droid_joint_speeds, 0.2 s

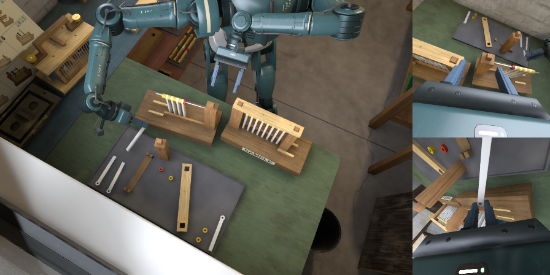R joints 54 98 -69 80 -41 84 21, 337 -512 958, 15 65 -75, -67 -49 -56, 15. L joints 118 -11 -89 109 -115 78 -82, 327 -202 1101, 63 -40 -66, -52 -85 2, 68. Torso joints 383. Base. Camera 825 -390 1907, -37 10 -92, 22 98 1

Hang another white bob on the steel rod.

[0.27, 0.18, -0.44, -0.03, 0.64, 0.13, 0.11, 1.00, 0.00, 0.01, 0.00, 0.01, 0.00, 0.00, 0.00, 0.39, 0.000, 0.000, 0.000, 0.00]
